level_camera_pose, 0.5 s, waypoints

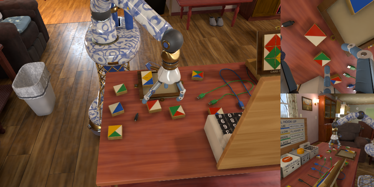R 92 574 588, 0 100 2, 87 0 49, 126, tips 0 -112 126, 44 25 147, -44 25 147. Base. Camera 1426, -3 69 72, 100 4 0
R523643397500600502587500549126t500500500i500500500m500500500 B500500500

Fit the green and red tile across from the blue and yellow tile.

R529647384500600500598500520127t500501500i501500501 B500501499
